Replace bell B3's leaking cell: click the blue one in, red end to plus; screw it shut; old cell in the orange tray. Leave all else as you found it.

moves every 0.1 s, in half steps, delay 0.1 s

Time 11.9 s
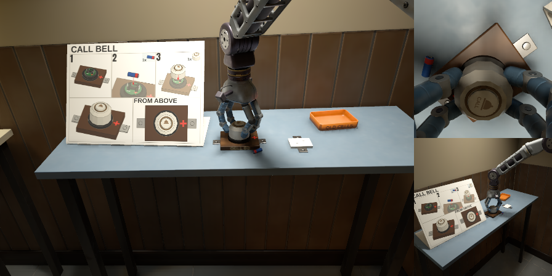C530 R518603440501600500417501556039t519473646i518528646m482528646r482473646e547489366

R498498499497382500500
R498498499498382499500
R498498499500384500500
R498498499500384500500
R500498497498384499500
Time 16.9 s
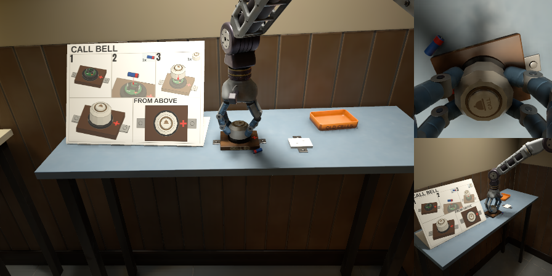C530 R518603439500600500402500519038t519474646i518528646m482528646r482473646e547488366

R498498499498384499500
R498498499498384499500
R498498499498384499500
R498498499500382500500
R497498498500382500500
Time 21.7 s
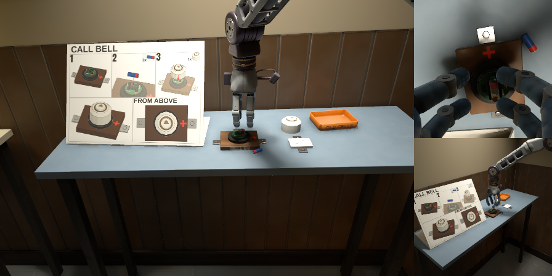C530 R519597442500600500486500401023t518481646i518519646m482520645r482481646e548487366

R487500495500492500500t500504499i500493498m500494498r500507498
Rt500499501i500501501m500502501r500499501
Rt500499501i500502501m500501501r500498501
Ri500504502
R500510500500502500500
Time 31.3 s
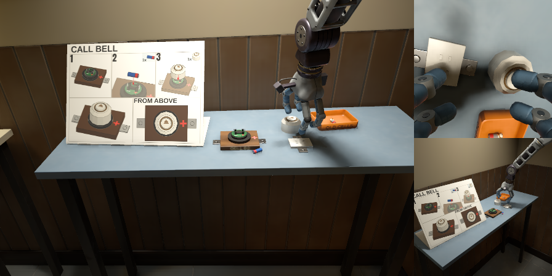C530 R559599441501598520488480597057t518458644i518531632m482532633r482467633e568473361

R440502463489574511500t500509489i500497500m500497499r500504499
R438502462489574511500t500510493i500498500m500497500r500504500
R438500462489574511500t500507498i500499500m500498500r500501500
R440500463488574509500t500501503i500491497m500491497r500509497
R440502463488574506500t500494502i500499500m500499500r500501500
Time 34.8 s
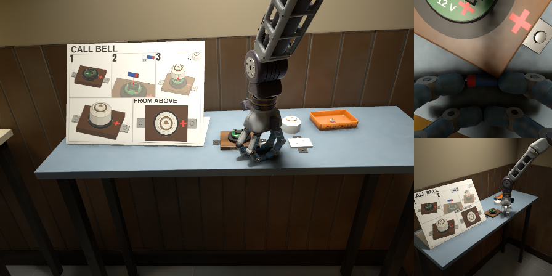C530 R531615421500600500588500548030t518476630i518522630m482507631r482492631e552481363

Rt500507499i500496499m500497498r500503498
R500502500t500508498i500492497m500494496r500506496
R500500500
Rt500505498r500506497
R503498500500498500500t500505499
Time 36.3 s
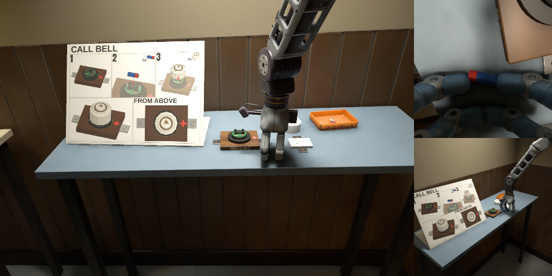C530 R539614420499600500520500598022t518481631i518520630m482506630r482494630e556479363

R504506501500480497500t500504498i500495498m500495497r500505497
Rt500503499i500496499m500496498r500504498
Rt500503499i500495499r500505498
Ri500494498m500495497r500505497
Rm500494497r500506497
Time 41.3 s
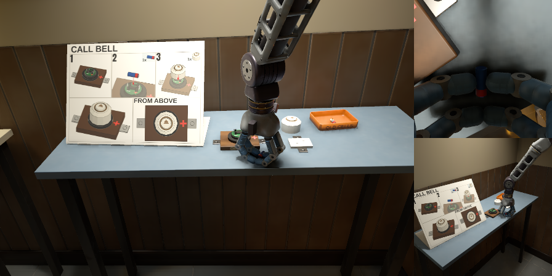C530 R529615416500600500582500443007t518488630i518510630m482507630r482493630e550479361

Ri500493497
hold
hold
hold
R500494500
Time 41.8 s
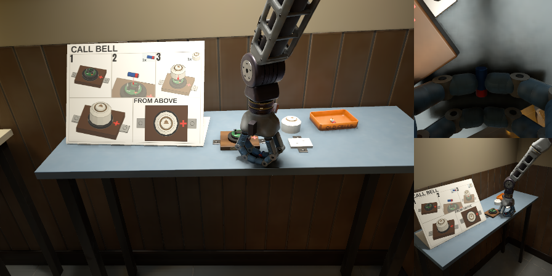C530 R529615416500600500582500443005t518489630i518510630m482506629r482494629e550479361

R500486500
R500474500500494500500
R500464500500482500500
R499454504500464500500
R498446506500444500500
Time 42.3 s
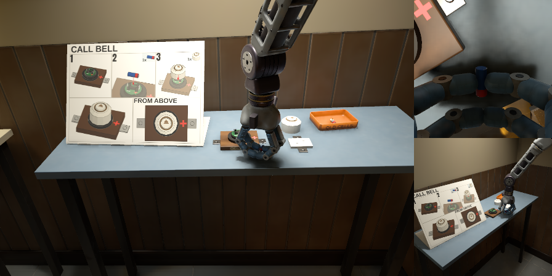C530 R529609416500600500587500450005t518489630i518510630m482506629r482494629e551476359

R497450513500430500500
R495466519498422499500
R492484527498420499500
R492494527500420500500
R492496529500422500500
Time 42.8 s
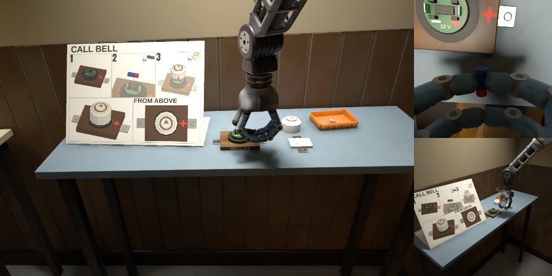C530 R528600421500600500598500519005t518489630i518510630m482506629r482494629e552473357

R492498529500422500500
R492500529500420500500
R492500529500420500500
R491500531500422500500
R492502529500422500500
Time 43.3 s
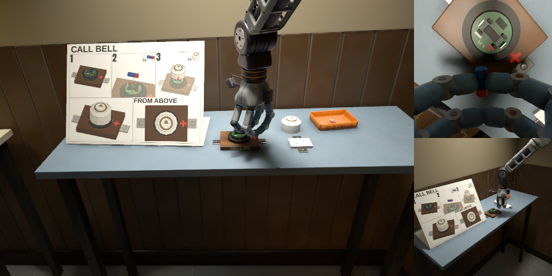C530 R526600428500600500569500573005t518489630i518510630m482506629r482494629e551477360

R492502529500422500500
R492500529500420500500
R491504534500432500500
R489508540500452500500
R491510534500472500500
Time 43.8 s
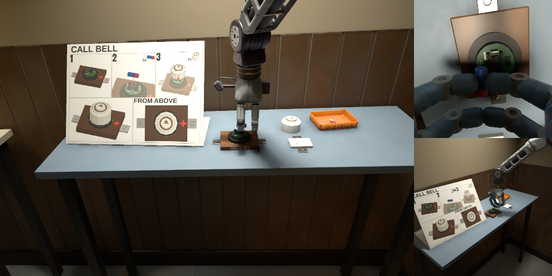C530 R524601436500600500512500599005t518489630i518510630m482506629r482494629e550482364

R496506518
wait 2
R500500500
hold
R498508503
R496516502
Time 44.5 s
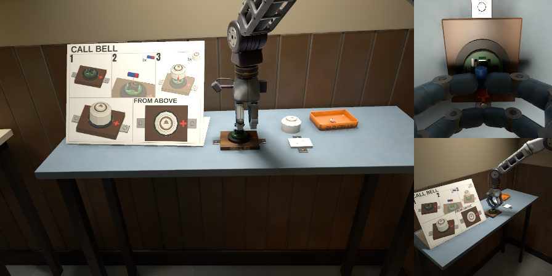C530 R523602439500600500504500600005t518489630i518510630m482506629r482494629e550487366

R496520502
R497516500t500503499i500495497m500497498r500503498
R499512502t500501500i500498500m500499500r500501500
R500504500500502500500t500499500i500501500m500501500r500499500
hold
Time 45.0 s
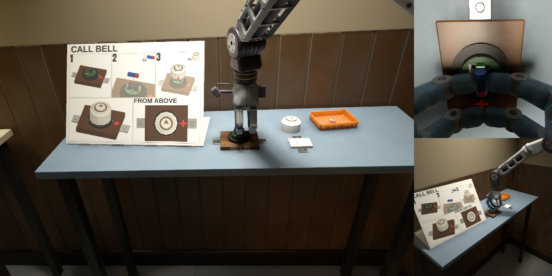C530 R522605440500600500504500600006t518488630i518510631m482507630r482493630e549489367

Rt500499500i500501500
Ri500501500m500501500r500499500
Rt500497500i500503500m500503500r500497500
Rt500495500i500505500m500504500r500496500
Ri500504500m500504500r500496500
Rt500499500i500502500m500505500r500495500
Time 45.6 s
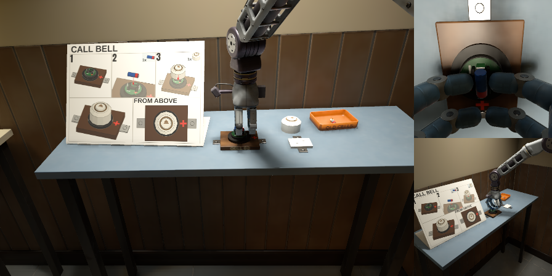C530 R522605440500600500504500600017t518482630i518515631m482511629r482489629e549489367

R500498500t500502500m500504501r500496501
R500492500m500503501
R500486500501500498500t500504500i500498500m500499501r500501501
R498484499t500506500i500495500m500496500r500504500
R498488496m500495500r500505500
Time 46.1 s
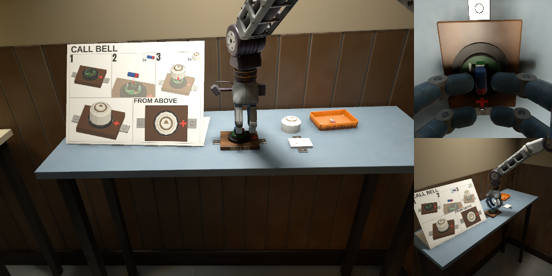C530 R522604440501600500505500600013t518486630i518515631m482514630r482486630e549488367

R498494496t500504500i500495500m500495500r500505500
Rt500503500i500495500m500495500r500505500
Rt500503500i500495500m500495500r500505500
R500502500t500504500i500495500m500495500r500505500
R500508500t500504500i500500499m500497500r500503500
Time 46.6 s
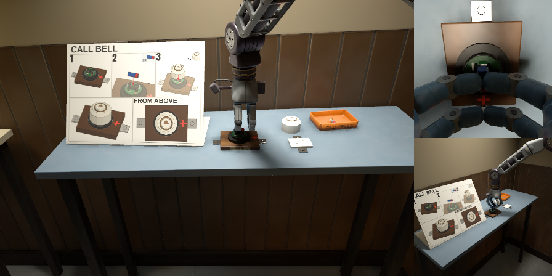C530 R522602439501600501505499600000t518493631i518507631m482507631r482493631e549487366

R500514500t500502498i500495497m500495497r500505497
R500520500t500509494i500484490m500485489r500515489
R500520500t500514490i500476483m500476481r500524481
Rt500516488i500475480m500474478r500526478
Rm500474479r500526479
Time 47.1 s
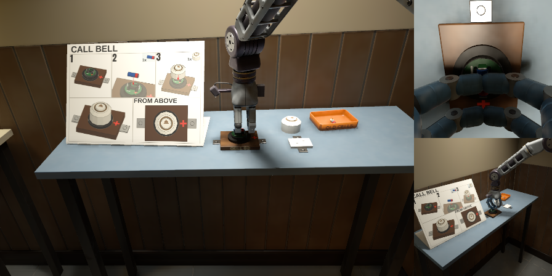C530 R522605439500600501504499600000t518495629i518505629m482506630r482494630e549488367

hold
Ri500476481
hold
R501498498t500511492i500480486m500479484r500521484
R501480498t500499499i500495495m500495494r500505494
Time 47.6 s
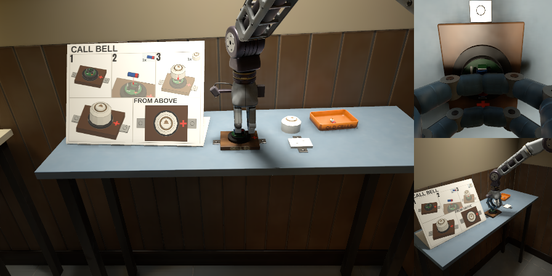C530 R522605439500600501504499600000t518495628i518505629m482505630r482495630e549488367

R501466498t500486502i500513501m500512500r500487500
R500458500t500483502i500518502m500518501r500482501
R500470500i500517503
R500484500
hold
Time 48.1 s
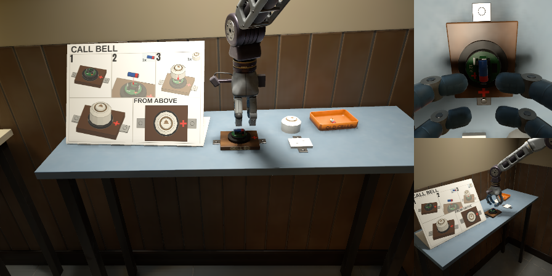C530 R522597439501600500504499600027t518478631i518521630m482521630r482479630e549484365

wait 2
Rr500499501
Rt500493507i500507507m500507507r500493507
Rt500477515i500524515m500523515r500477515
Rt500465516i500536516m500535516r500465516
Rt500459508i500538509m500538509r500462509
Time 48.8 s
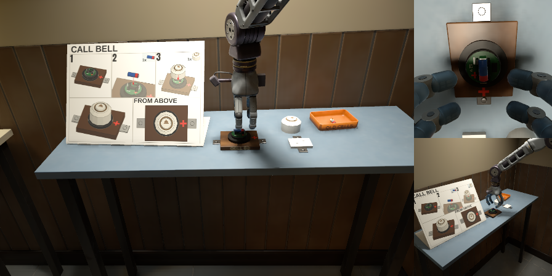C530 R522597439501600500504500600075t518454646i518545646m482545646r482455646e549484365

Rt500472501
Rt500486498i500515498m500516498r500484498
hold
Rr500496499
R503500502500494500500t500505500i500499500m500498500r500502500
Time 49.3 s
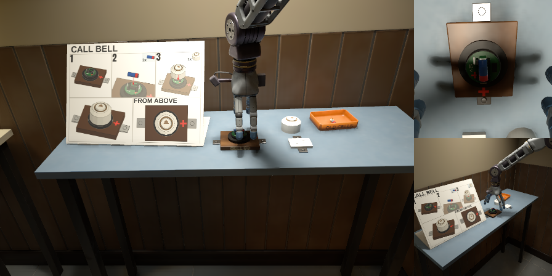C530 R522597439501600500504500600126t518427647i518573647m482573647r482427647e549484365

R517500508500472500500t500508500i500494500m500494500r500506500
R530500513500448500500t500510500i500491500m500491500r500509500
R540498516500432500500t500510500i500490500m500490500r500510500
R542498518498428499500t500508500i500490500m500490500r500510500
R542498518498426499500t500506500i500490500m500490500r500510500
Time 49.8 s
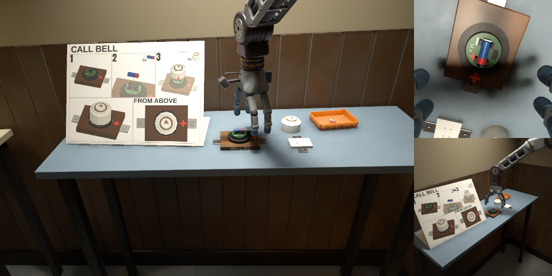C530 R528597442500600501468499595107t518440647i518562647m482562647r482438647e552484366

R544500519498424499500t500504500i500489500m500489500r500511500
R545498517500424500500t500505500i500489500m500489500r500511500
R545500517500426500500t500506500i500489500m500489500r500511500
R543498516500426500500t500507500i500490500m500490500r500510500
R542500518498424499500t500508500i500496500m500496500r500504500
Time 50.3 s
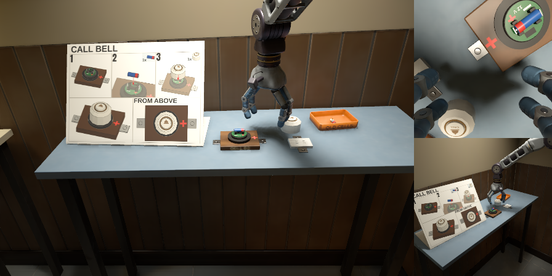C530 R540597447500600501413500550079t518450647i518544647m482545647r482455647e559485368

R544498519498424499500t500508500i500497500m500496500r500504500
R544500519498426499500t500500499i500494499m500494499r500506499
R544498519500426500500t500510499i500477496m500477496r500523496
R542498518500424500500t500499500i500500499m500501500r500500499
R543498516500424500500t500502500i500506501m500506501r500494501
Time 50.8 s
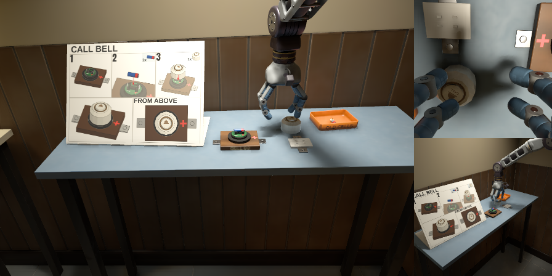C530 R550597451500600500400500492055t518459646i518530645m482530645r482470645e564487370

R543498516500426500500t500502500i500508501m500508501r500492501
R540500516500432500500t500501500i500505501m500504500r500495501
R535500514500442500500m500502500
R519500508500464500500t500499500
Ri500501500r500499500
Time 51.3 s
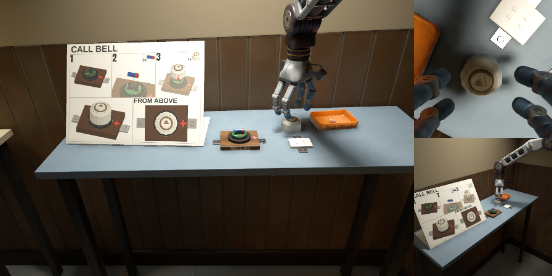C530 R560596455500600500421500439065t518459647i518540647m482540646r482460647e570489372

R500500500m500501500
hold
hold
R498516503498504499500
R493540505498508499500m500499500
R493560505500510500500t500504500i500496500m500496500r500504500
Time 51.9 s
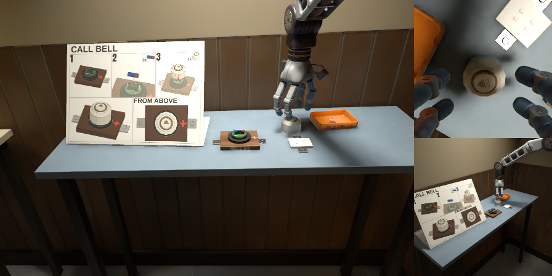C530 R560598455500600500421500438066t518459647i518541647m482541647r482459647e570490373

R497562500t500505500i500495500m500495500r500505500
R500546500t500505500i500495500m500495500r500505500
Rt500505500i500495500m500495500r500505500
R500502500501500498500t500505500i500495500m500495500r500505500
R500500500t500505500i500495500m500495500r500505500
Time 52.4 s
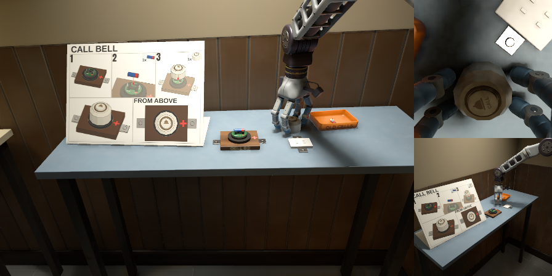C530 R559609456500600500419500441052t518467647i518534647m482534647r482466647e569497376

Rt500505500i500495500m500495500r500506500
Rt500505500i500495500m500495500r500506500
Rt500502500i500494500m500499500r500506500
Rt500507498i500490497m500490497r500510497
Rt500519494i500472490m500472491r500527490
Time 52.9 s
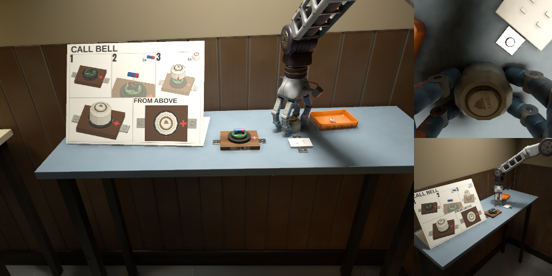C530 R559609456501600500419501441044t518470647i518530647m482531647r482471647e569497376

R500488500500498500500t500530488i500458480m500458481r500541480
R500468500500496500500t500531486i500456478m500456479r500544478
R491440498500486500500
R479420494500474500500
R451430482500464500500t499530488
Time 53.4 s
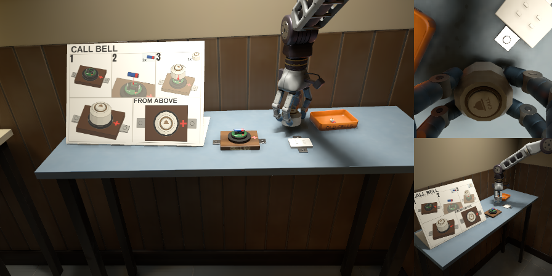C530 R558601455501600500423501436039t519473646i518528646m482528646r482473646e569493374

R419462467497460500500
R394492457497458500500
R389500457500460500500
R389500457500460500500
R391502458500460500500
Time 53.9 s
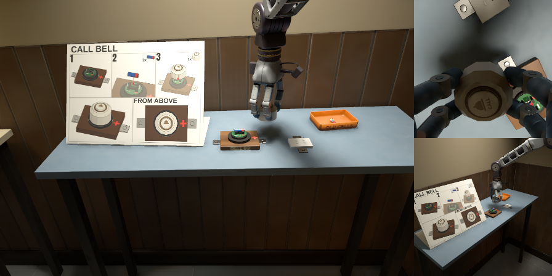C530 R533594445501600500453501412039t519473646i518528646m482528646r482473646e556485367

R407506463499466502500
R433512473499474502500
R463516486500486500500
R484510495500494500500
R497502498
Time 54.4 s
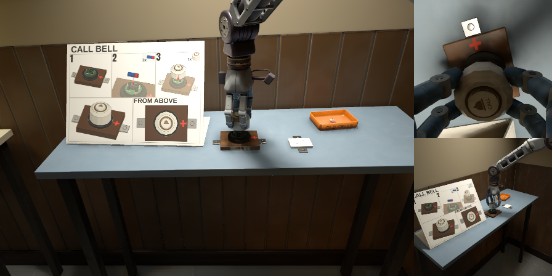C530 R518596440501600500471500404039t519473646i518528646m482528646r482473646e548485365

hold
hold
R502514501
R503528500
R503536500
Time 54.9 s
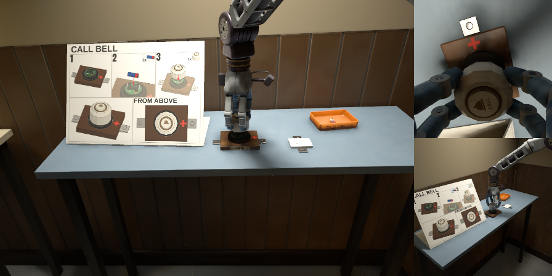C530 R518599440501600500471500404039t519473646i518528646m482528646r482473646e547487365

R501530498502506501500
R500520500502542501500
R500508500500582500500
R498502499500606500500
R498502499500610500500
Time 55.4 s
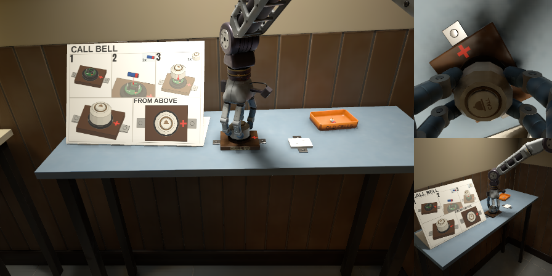C530 R518603440500600500438500421038t519473646i518528646m482528646r482473646e547489366

R498502499502610501500
R500502500500610500500
R500502500500610500500
R500502500502610501500
R498502499502610501500
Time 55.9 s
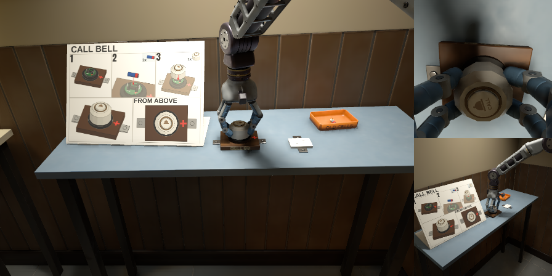C530 R518603440501600500400501506038t519473646i518528646m482528646r482473646e547489366

R498502499502610501500
R500502500500610500500
R500502500500610500500
R500502500502610501500
R500502500502610501500
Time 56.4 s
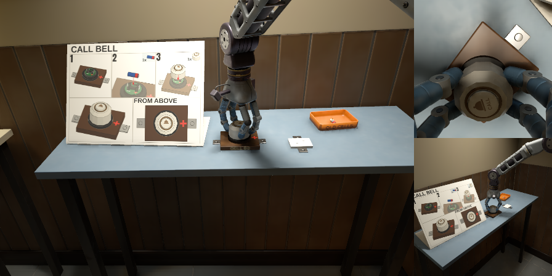C530 R518603439500600500456500590038t519473646i518528646m482528646r482473646e547489366

R500502500502610501500
R500502500500610500500
R500502500500610500500
R500502500501610498500
R500502500501610498500
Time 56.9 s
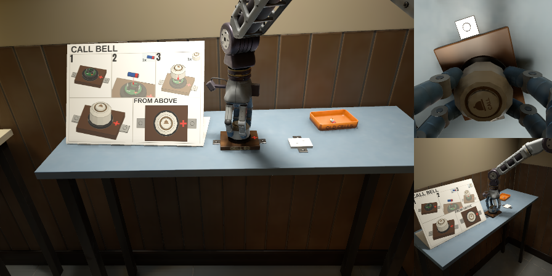C530 R518603439500600499540501592038t519473646i518528646m482528646r482473646e547489366

R500502500501608498500i501457479m501457479r501543479
R501502498500608500500i501457479m501457479r501542479
R501502498500610500500i501457479m501457479r501543479
R501502498501610498500i501457479m501457479r501542479
R501502498501610498500i501457479m501457479r501543479
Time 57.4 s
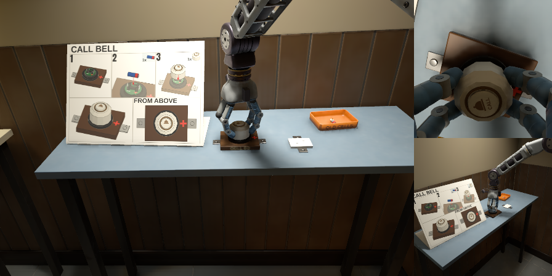C530 R518603440500600500599500511038t519473646i518528646m482528646r482473646e547489366

R501502498500610500500i501457479m501457479r501543479
R501502498500602500500i501457479m501457479r501543479
R501502498498566499500i501457479m501457479r501543479
R501502498498528499500i501457479m501457479r501543479
Ri501457479m501457479r501543479
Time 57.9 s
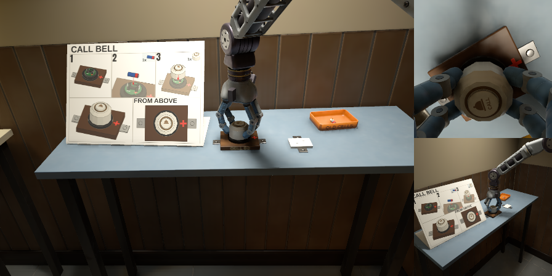C530 R518603440500600500584500446038t519473646i518528646m482528646r482473646e547489366

Ri502457479m502457479r502543479
Ri502457479m502457479r502543479
Rt499516495i501476492m501476492r501524492
Rt500499500i500499500m500499500r500501500
Ri500501500m500501500r500500501
Rr500501500
Rt500501500r500501500
Rt500500499i500501500m500501500r500500499
R500502500500476500500t500496500i500504500m500504500r500496500
R500502500500436500500t499493500i500507500m500507500r500493499
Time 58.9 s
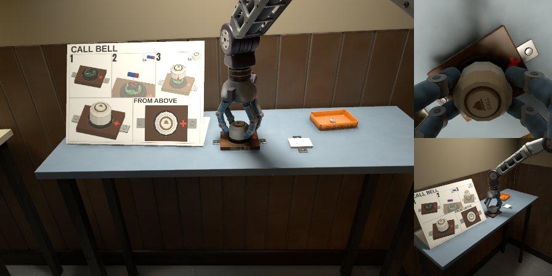C530 R518603439500600500584500446045t519470646i518531646m482531646r482469646e547489366

R500500500500404500500t499492501r500494500
R500500500500392500500t499497500i500503500m500503500r500497500
R500500500500392500500
R500500500500392500500t500501500
R500500500500390500500
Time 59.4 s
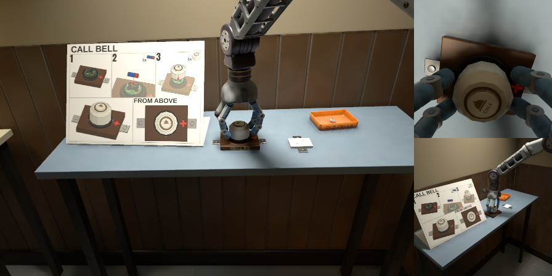C530 R518603439500600500594500535057t518464646i518536646m482536646r482464646e547489366

R500500500500390500500
R500500500500392500500
R500498500500392500500
R500498500500392500500
R500500500500392500500
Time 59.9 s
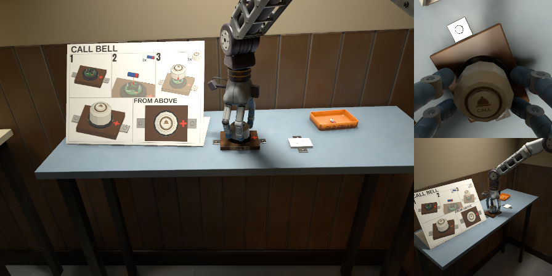C530 R518603439500600500525500597057t518464646i518536646m482536646r482464646e547489366

R500502500500392500500
R500500500498390499500
R500500500498390499500
R500500500500392500500
R500500500500392500500
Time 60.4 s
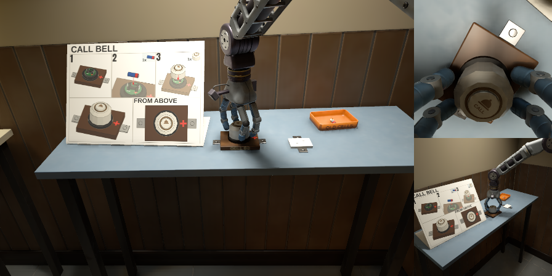C530 R518603439500600500443500582057t518464646i518536646m482536646r482464646e547489366

R500500500500392500500
R500500500500392500500
R500500500500392500500
R500500500500390500500
R500500500498390499500
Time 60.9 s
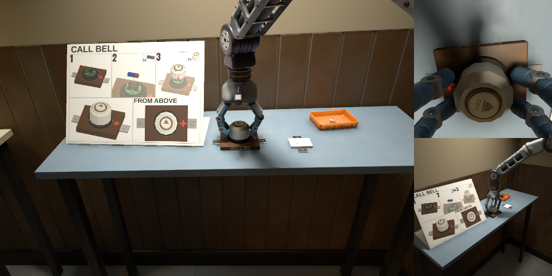C530 R518603439500600500400500502057t518464646i518536646m482536646r482464646e547489366

R500500500498414499500t500503500i500497500m500497500r500503500
R500500500500456500500t500505500i500495500m500495500r500505500
hold
R500500500t500505500i500495500m500496500r500505500
R500500500500500500500t500504500i500495500m500496500r500505500
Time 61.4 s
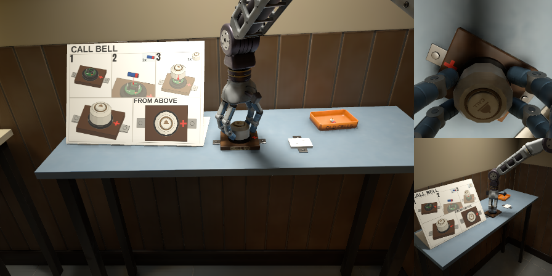C530 R518603439500600500411500455047t518469646i518531646m482532646r482468646e547489366

Rt500504500m500496500r500505500
Rt500501500i500499500m500499500r500501500
R500500500500508500500t500512497i500483495m500483496r500517495
R500500500500542500500t500524492i500466487m500466488r500534487
R500500500500580500500t500532487i500456479m500456479r500544479
